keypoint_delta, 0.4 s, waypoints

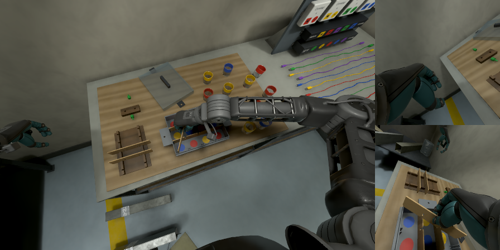R -17 569 229, -4 100 0, -98 -4 22, 0, tips 15 41 124, 24 54 126, 6 54 125, -10 42 56. L -525 497 164, 0 100 0, 33 0 -94, 27, tips 15 -26 124, 23 -68 125, 6 -68 125, -10 -40 66. Base. Camera 698, 0 91 40, 100 0 0

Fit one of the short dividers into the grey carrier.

R606500566497501507498501487t502515494i498492497m499493497r500500500 L500500500501500496498500504t500500500i500500500m500500500r500500500
